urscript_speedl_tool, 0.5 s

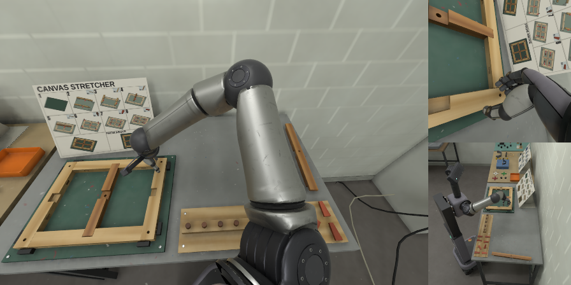R -221 518 348, 20 98 -8, -65 19 74, 44, tips 12 11 104, 18 68 105, 3 68 105, -11 68 102. Base. Head -43 48. Camera 587, 0 74 67, 100 0 0

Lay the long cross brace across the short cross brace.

speedl(in_tool([-0.274, -0.058, 0.044, 0.09, 0.16, 1.34]), a=5)
rq_move(113)
set_thumb([0.000, 0.000, 0.000])
set_index([0.000, 0.000, 0.000])
set_middle([0.000, 0.000, 0.000])
set_ring([0.000, 0.000, 0.000])
set_base([0.000, 0.000, 0.000])
set_head([0.00, 0.00])
